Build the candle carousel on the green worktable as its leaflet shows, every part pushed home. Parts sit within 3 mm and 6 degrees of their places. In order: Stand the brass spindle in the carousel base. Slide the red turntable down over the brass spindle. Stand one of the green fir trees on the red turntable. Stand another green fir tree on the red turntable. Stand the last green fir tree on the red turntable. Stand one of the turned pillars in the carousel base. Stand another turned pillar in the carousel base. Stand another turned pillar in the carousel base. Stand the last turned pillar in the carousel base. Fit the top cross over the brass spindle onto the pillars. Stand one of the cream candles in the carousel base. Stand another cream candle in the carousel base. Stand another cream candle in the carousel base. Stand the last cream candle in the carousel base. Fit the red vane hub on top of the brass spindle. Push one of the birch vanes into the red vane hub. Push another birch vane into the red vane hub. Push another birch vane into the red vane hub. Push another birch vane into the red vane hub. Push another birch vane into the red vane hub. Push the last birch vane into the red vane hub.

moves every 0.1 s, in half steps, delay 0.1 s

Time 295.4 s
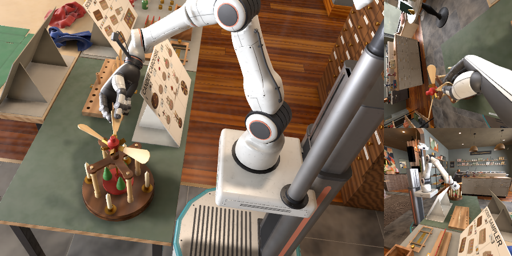C548 R455702439519510402431572494000t523558676i531580677m505576675r486557594l470556585e538613459

R503476490524500503500
R502476486524500503500
R502480486521500502500
R501488492513500501500
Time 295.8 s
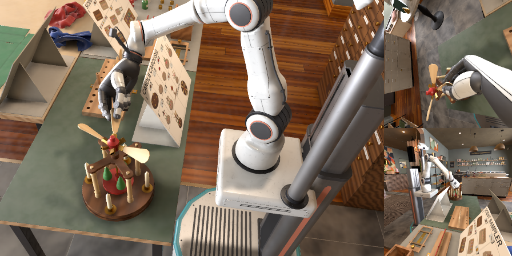C548 R455699437518525405430571505000t523558676i531580677m505576675r486557594l470556585e544609454

hold
hold
hold
hold
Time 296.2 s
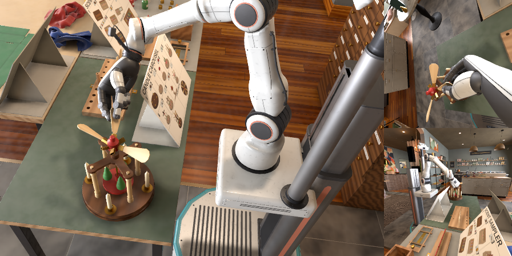C548 R455698437518529406430571508000t523558676i531580677m505576675r486557594l470556585e547608451

hold
R503500500
hold
hold
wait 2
